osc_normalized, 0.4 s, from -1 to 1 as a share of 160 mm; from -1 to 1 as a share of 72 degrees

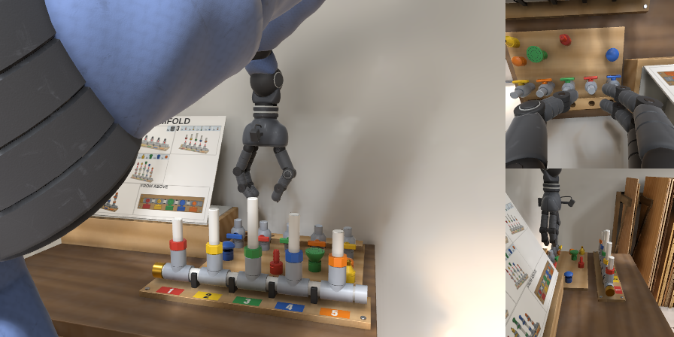R 774 -17 983, -1 2 -100, -13 99 3, 39, tips 0 -32 177, 15 30 178, -15 30 178. Camera -35 -471 1168, 85 51 -14, 51 -86 -1

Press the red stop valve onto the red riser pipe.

[0.090, 0.033, -0.187, 0.004, 0.002, 0.076, 0.49, 0.000, 0.000, 0.000, 0.000, 0.000, 0.000, 0.000, 0.000, 0.000]
